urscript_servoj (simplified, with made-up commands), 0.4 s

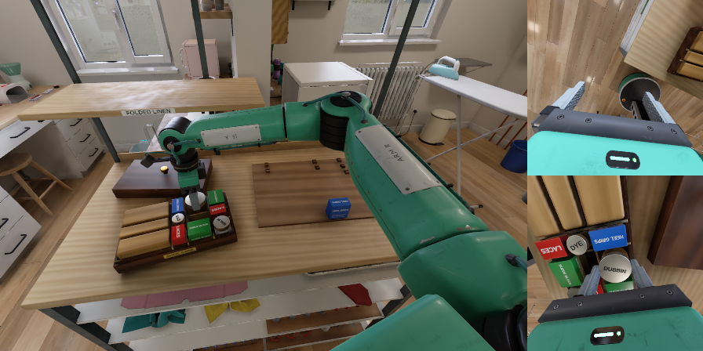R joints 97 17 -102 83 -82 81 -20, 635 -21 78, 0 1 -100, 100 -8 0, 57. L joints 139 68 -123 103 109 -99 32, 513 439 267, 0 0 -100, 0 -100 0, 110. Torso joints 619. Base. Head -23 39. Camera 135 -31 541, 71 -30 -63, -38 -92 0
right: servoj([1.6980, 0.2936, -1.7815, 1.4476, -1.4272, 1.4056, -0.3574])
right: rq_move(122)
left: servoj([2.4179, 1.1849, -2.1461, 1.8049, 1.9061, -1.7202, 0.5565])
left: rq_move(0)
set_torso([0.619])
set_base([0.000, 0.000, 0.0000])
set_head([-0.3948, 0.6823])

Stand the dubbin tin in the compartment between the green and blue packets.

right: servoj([1.6832, 0.2922, -1.7879, 1.4457, -1.4398, 1.3930, -0.3564])
right: rq_move(145)
set_base([0.000, 0.000, -0.0002])
